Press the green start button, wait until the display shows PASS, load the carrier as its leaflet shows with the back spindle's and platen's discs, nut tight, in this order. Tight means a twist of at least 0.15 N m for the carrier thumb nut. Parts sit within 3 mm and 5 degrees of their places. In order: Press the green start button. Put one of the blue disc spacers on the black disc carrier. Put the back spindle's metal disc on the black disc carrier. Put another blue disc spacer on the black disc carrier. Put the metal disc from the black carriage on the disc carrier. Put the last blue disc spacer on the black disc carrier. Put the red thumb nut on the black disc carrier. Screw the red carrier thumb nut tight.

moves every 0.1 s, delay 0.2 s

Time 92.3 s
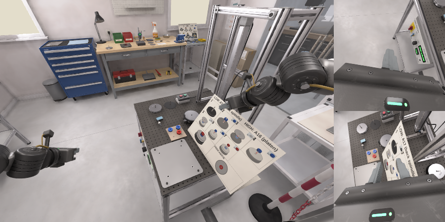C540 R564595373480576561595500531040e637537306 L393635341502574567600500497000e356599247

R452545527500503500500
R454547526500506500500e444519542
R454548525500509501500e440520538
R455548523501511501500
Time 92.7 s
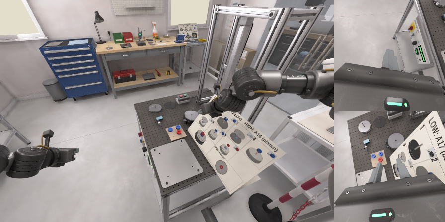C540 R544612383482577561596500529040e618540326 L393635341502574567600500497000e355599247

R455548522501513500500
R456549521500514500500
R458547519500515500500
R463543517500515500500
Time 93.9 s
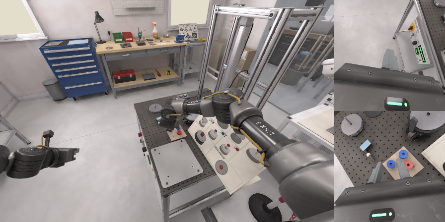C540 R506653400508577564599500487040e554570343 L394635341502574567600500497000e356599247

hold
hold
hold
R501500500
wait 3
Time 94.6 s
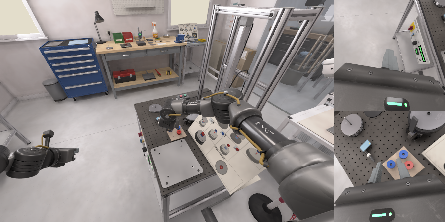C540 R506653400508577564599500487040e554570343 L393635341502574567600500497000e356599247

R502510505
R502521510
R502530509
R500529505
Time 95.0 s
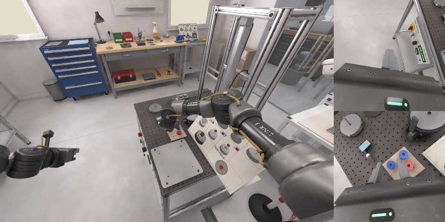C540 R506656401509577564599500487040e554571343 L393635341502574567600500497000e356599247

R501522501
R500512500
hold
R499501500
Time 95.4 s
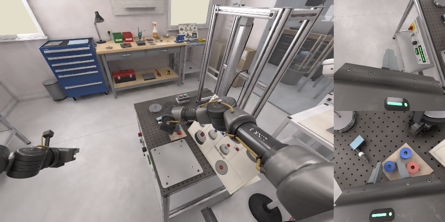C540 R507666403509577564599500486040e551577341 L393635341502574567600500497000e356599247

hold
R500500500500500500478
hold
hold
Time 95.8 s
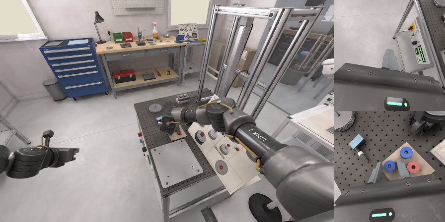C540 R506666403508577564599500487040e551578341 L393635341502574567600500497000e356599247

R500500500
hold
hold
hold
hold
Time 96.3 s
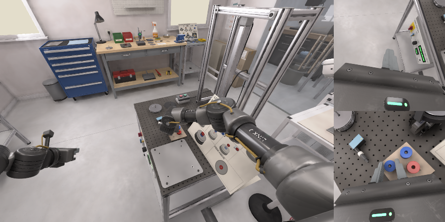C540 R506666403509577564599500487030e551578341 L393635341502574567600500497000e356599247

R501495500
R502487499
R508472497500498500500e515478507
R515460494500495500500e528467509
R528451490500492500500
R538448486500490500500
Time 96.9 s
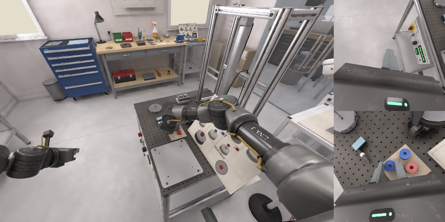C540 R507661402508577564599500488030e553575342 L393635341502574567600500497000e356599247

R546450483500487500500
R549453482499486500500
R551454481499486500500
R551453480500486500500
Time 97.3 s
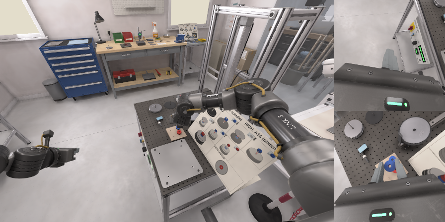C540 R520642398499576565600500501030e575559344 L393635341502574567600500497000e356599247

R550453480500487500500
R549453480500488500500
R549451481499490500500e563475457
R549451480499491499500
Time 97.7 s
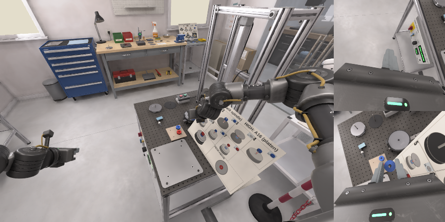C540 R539624390488576564598500519030e605547335 L393635341502574567600500497000e356599247

R551451481500493499500
R553455481500495500500 L500500500
R557461483500500500500
R563469485499505500500 L500500500
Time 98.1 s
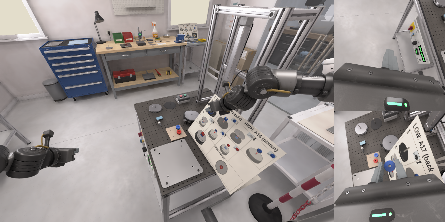C540 R558605383480576561595500531030e628539317 L393635341502574567600500497000e356599247

R569482488499510500500
R571496491499512500500
R571511493500509500500
R568523495500503499500
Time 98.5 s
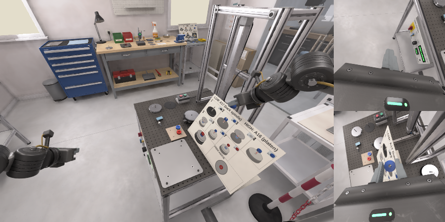C540 R582593377483576562596500526030e643541299 L393635341502574567600500497000e355599247

R564533497500497500500
R559538498500492500500
R556543498501488500500 L500500500
R553546498501486500500
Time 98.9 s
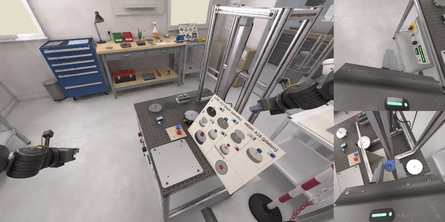C540 R608600375486577562598500521030e652551281 L393635341502574567600500497000e355599247

R550549499501485500500
R546552499501486500500
R539555499500488499500
R531555499500491499500
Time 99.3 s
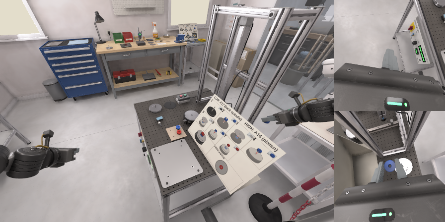C540 R629618374475577559593501538030e655556272 L393635341502574567600500497000e355599247

R520548500500494500500
R511540500500496500500
R504528500
R500518500
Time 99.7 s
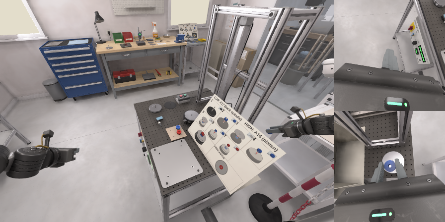C540 R642639374468577556587500550030e653557278 L393635341502574567600500497000e355599247

R499509500
hold
R499500500
hold
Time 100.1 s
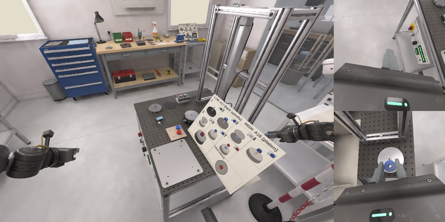C540 R643647374467577555586500551030e652559283 L393635341502574567600500497000e355599247

hold
hold
hold
R500500499
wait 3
R495501508
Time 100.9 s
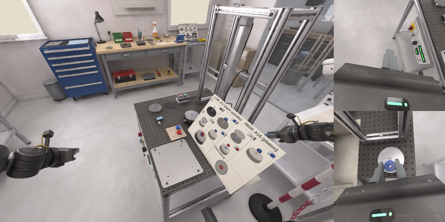C540 R643647374467577555586500551030e652559282 L393635341502574567600500497000e356599247

R490503516
R488506520
R490509517500499500500
R495509510501495500500
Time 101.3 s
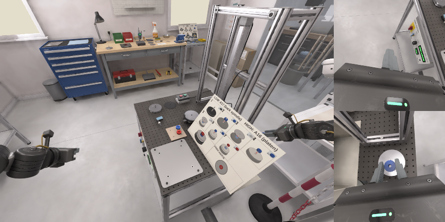C540 R640648378467577555586500551030e650559285 L393635341502574567600500497000e355599247

R499507503501490500500
R500505499500486500500
R499503499500485500500
R499504500500488499500
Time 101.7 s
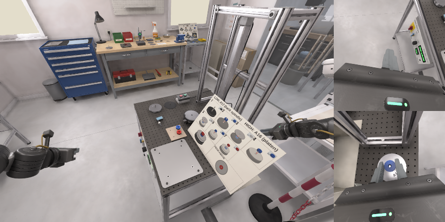C540 R639651381462576552581500559030e647561292 L393635341502574567600500497000e356599247

R499504500500492499500
hold
hold
hold
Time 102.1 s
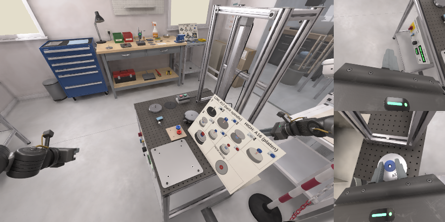C540 R638652381455576546571500570030e645563297 L393635341502574567600500497000e356599247

R500499500500500500500
hold
hold
R500507500
R500513500
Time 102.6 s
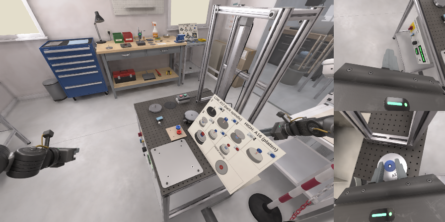C540 R638652381455577546571500571030e645563297 L393635341502574567600500497000e356599247

R501519500
R501519500
R501514500
R501508500500500500515
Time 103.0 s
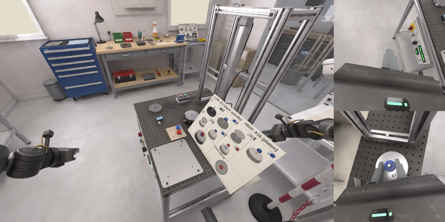C540 R638657381454577545571500571030e643565299 L393635341502574567600500497000e356599247

R501503500500500500513
hold
hold
hold
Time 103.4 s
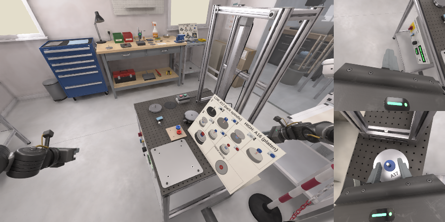C540 R638660381455577545571500571043e642568300 L393635341502574567600500497000e356599247

hold
R500491499
R501480497500501500540
R502461492500503500540
R502446484499506500540
R502438475499509499540
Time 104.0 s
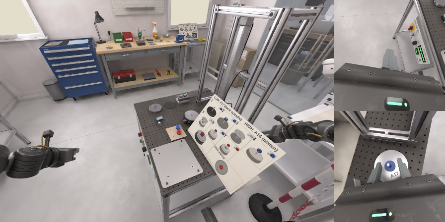C540 R638657380455577546571500570043e643566298 L393635341502574567600500497000e355599247

R501438467498512499540
R501441460498515499531
R501444456497518499500
R501448451497520499500
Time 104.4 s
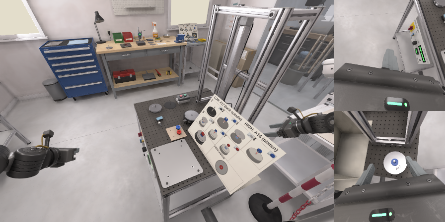C540 R639635372461577550579500561093e653556279 L393635341502574567600500497000e356599247

R501450449497521499500
R501453446496523499500
R501457444496524499500
R501461445496524499500e498488457
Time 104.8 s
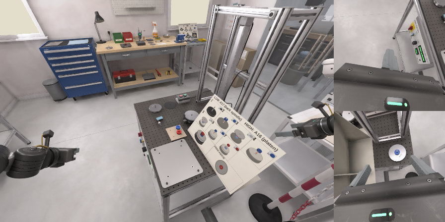C540 R640615354476579556592500539110e657560254 L393635341502574567600500497000e355599247

R501465448496523500500e497473460
R500472456496519500500e496467468
R499478465497515500500e495469474
R499486477498510500500e495474482
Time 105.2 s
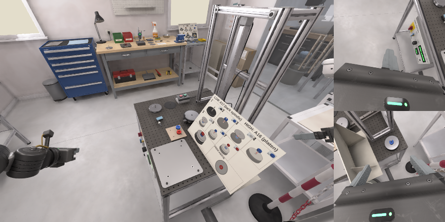C540 R640599333496582557600500508110e656557237 L393635341502574567600500497000e355599247

R500491486499507501500e496482487
R500496494499503501500
L500500500
hold
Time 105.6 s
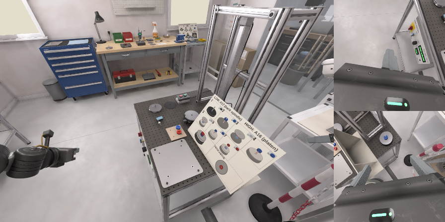C540 R640593322505583555600500492110e655547228 L393635341502574567600500497000e356599247

R500500500
hold
B500500501
B500500507
B500500516
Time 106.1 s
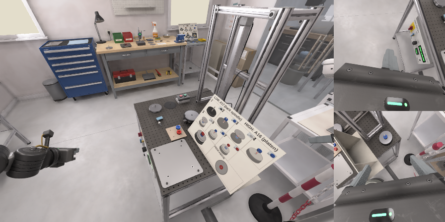C540 R640592322505584554600500492110e654546228 L393635341502574567600500497000e356599247

B500500526
R498499501 L499500499 B500500534
B500500543
R499500501 L499500499 B500500551
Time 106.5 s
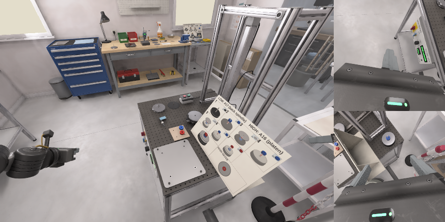C540 R640592322504584554600500492110e654546228 L393635341502574567600500497000e355599247

B500500557
L499500500 B500500562
L499500499 B500500569
R499499500 B500500575
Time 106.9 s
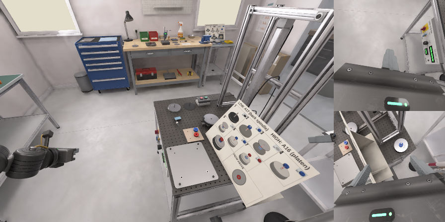C540 R640592322504584554600500492110e655546228 L393635341502574567600500497000e355599247

B500500577
R499500501 B500500582
B500500584
B500500586
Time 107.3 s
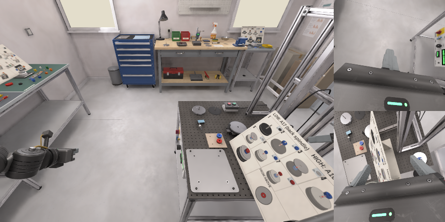C540 R640592322504584554600500492110e655546229 L393635340502574567600500497000e355599247

L499500500 B500500585
B500500585
B500500582
B500500582
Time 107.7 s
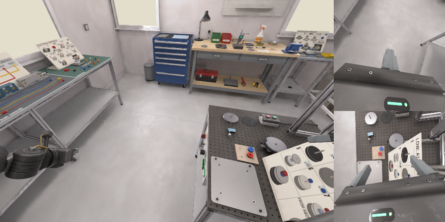C540 R640592322504584554600500492110e655546229 L393635340502574567600500497000e355599246

B500500579
B500500573
R500499499 B500500569
L501500500 B500500563
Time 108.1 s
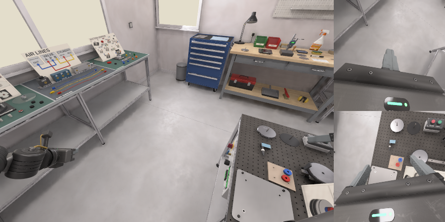C540 R640592322504584554600500492110e655546229 L393635340502574567600500497000e355599246

B500500556
R501500499 B500500549
B500500541
L501499500 B500500533
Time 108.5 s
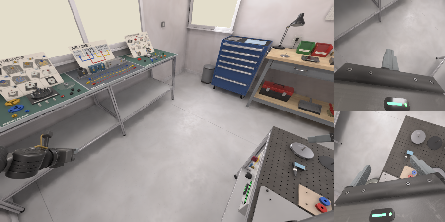C540 R640592322505584554600500492110e655546229 L393635341502574567600500497000e355599247

B500500524
R501500499 L501500501 B500500515
R501500498 L501500501 B500500507
hold
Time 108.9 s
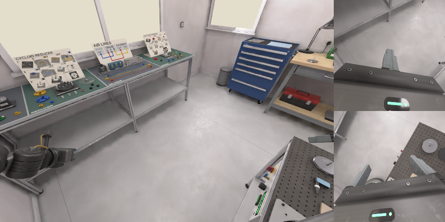C540 R640592322505584554600500492110e655546229 L393635341502574567600500497000e355599247

hold
L500500500
hold
hold
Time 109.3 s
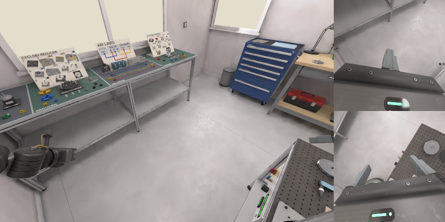C540 R640592322505584554600500491110e654546228 L393635341502574567600500497000e355599247

R503503498500504500500
R508507495500509500500e498492493
R514513489499516500500e496483490
R520517485498522500500e495475491
R524521482498527501500e495475495
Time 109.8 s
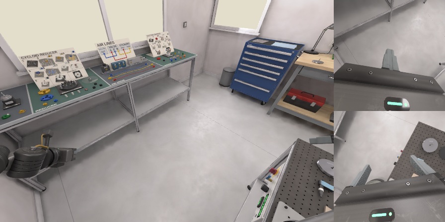C540 R642594320509584554599500484110e654545227 L393635341502574567600500497000e355599247

R525522481499529501500e495475501
R526522481499530500500e498481505
R526521480499530500500
R527521479499530501500
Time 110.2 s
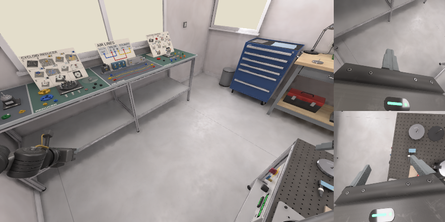C540 R651602314526585545587501450110e652536225 L393635341502574567600500497000e356599247

R527520479499530501500e500485516
R527519478499530501500e500484519
R526519478499530500500e501487522
R526517478499529500500e501490521
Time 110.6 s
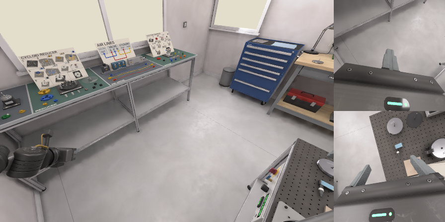C540 R662610305540586531560501420110e652531229 L393635341502574567600500497000e355599247

R527517477499530501500e501491521
R527515476500530501500
R526515476500530500500e501496520
R527514476499530500500e501495520
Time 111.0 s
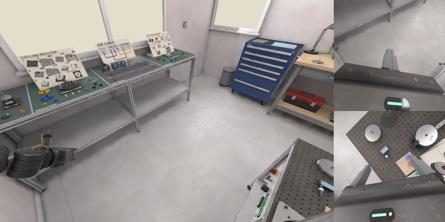C540 R672617297548587512523500403110e653526237 L393635341502574567600500497000e356599247

R527513476499529500500
R527513476500530500500
R527513474500530500500
R527512474500530500500
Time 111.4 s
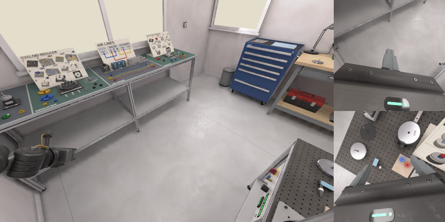C540 R683623287548587492483500401110e653526244 L393635341502574567600500497000e356599247

R527511474500529500500e501503516
R527511474500530500500
R528511473500530500500
R528511473500530500500
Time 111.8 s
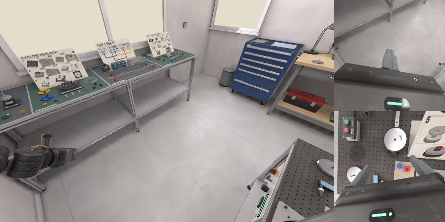C540 R693627277541587474446500416110e654528249 L393635341502574567600500497000e355599247

R528511473500528500500
R525515473500527500500
R522519475500524500500
R516523479500519499500
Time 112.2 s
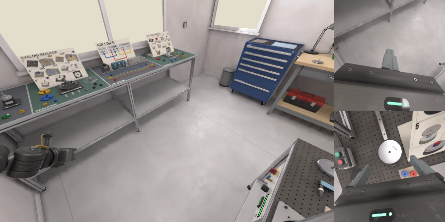C540 R704632267527588460417500444110e655534256 L393635341502574567600500497000e355599247

R511525484500513499500
R505521490500507500500
R502514494500503500500
R500506497
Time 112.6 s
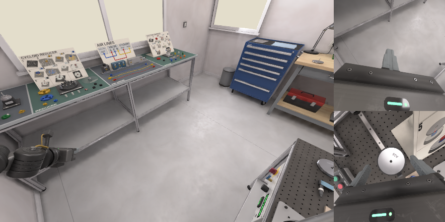C540 R710641259517588455406500465110e656544262 L393635341502574567600500497000e355599247

hold
hold
hold
hold
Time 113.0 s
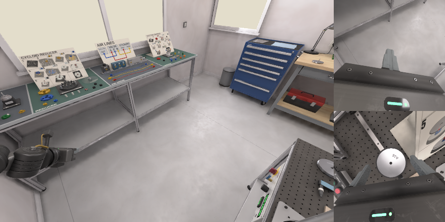C540 R710644258516588454406500467110e656547264 L393635341502574567600500497000e356599247

hold
hold
R499500501
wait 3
R501508496
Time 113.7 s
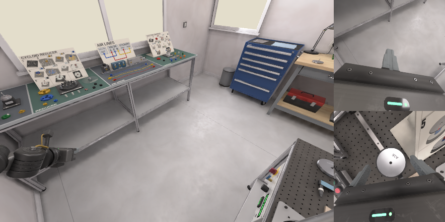C540 R710644258516588454406500467110e656547264 L393635341502574567600500497000e355599247

R503517493
R503525493
R502527496
R500521499
R500513500
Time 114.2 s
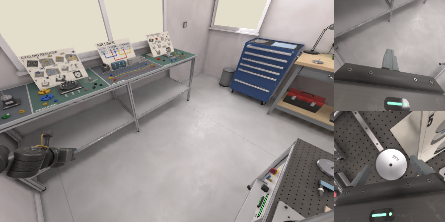C540 R711649256516588454406500467110e656550266 L393635341502574567600500497000e356599247

R500505500
hold
R500501500
hold
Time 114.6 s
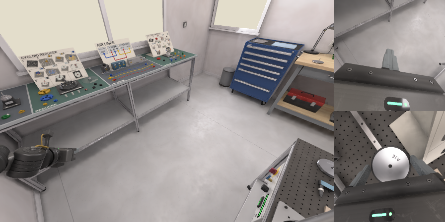C540 R711656256516588454406500467110e656554268 L393635341502574567600500497000e355599247

R500500500500500500478
R500500500
hold
hold
